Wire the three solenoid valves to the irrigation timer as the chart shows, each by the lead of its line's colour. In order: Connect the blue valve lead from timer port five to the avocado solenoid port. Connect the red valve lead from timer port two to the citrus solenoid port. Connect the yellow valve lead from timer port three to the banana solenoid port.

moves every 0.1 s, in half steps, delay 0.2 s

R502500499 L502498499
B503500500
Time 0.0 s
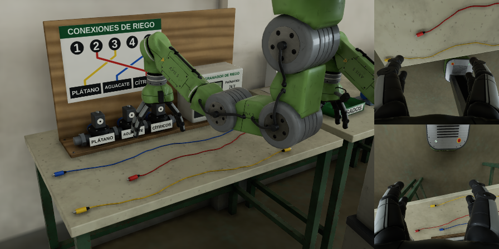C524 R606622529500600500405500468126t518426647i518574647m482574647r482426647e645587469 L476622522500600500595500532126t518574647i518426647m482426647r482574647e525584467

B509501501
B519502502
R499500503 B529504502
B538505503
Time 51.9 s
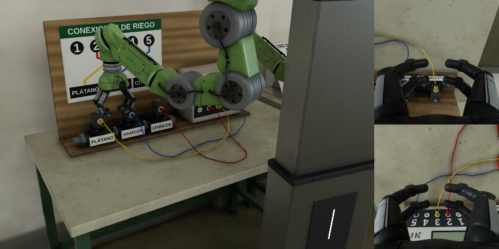C524 R555633620500600500414500448028t518478631i518522631m482521630r482478630e597590558 L438622550500600500414500449029t519522631i518477631m482478631r482521631e498586510

hold
hold
hold
hold
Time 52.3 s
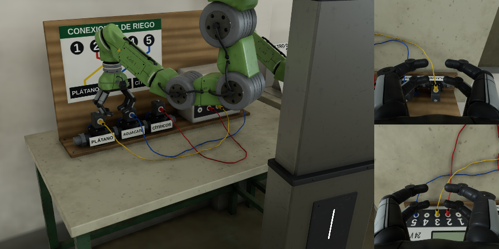C524 R555633620500600500414500448028t518478631i518522631m482521630r482478630e597590558 L438621550500600500414500449029t519522631i518477631m482478631r482521631e498586510

hold
hold
hold
hold
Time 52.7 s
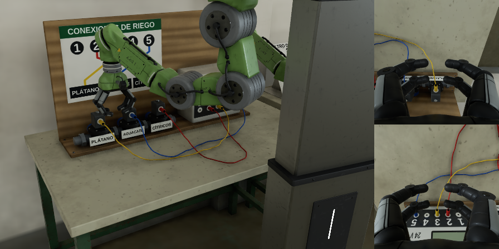C524 R555633620500600500414500448028t518478631i518522631m482521630r482478630e597590558 L438622550500600500414500449029t519522631i518477631m482478631r482521631e498586510

done
